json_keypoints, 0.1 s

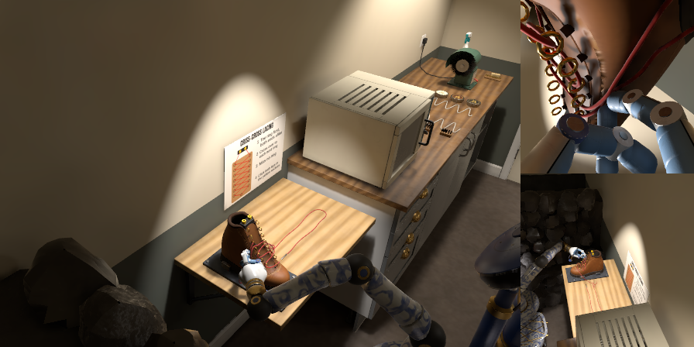R 676 92 940, 60 -80 -9, 80 60 0, 14, tips 0 28 101, 7 5 146, -8 4 147. Base. Camera 121 1125 2038, 38 -75 -54, -87 -48 5
{"arm": {"points": [603.9, 188.0, 950.5, 661.8, 82.0, 939.6, 689.2, 102.5, 939.7], "thumb": [0.0, 27.9, 100.7], "index": [7.1, 4.7, 146.4], "middle": [-7.6, 4.5, 146.6]}, "base": [0.0, 0.0, 0.000]}

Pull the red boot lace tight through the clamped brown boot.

{"arm": {"points": [604.2, 187.6, 948.8, 662.5, 82.0, 937.9, 689.0, 101.8, 937.9], "thumb": [0.0, 26.9, 98.5], "index": [6.7, 4.4, 146.2], "middle": [-7.0, 4.3, 146.4]}, "base": [-0.1, 0.0, 0.000]}
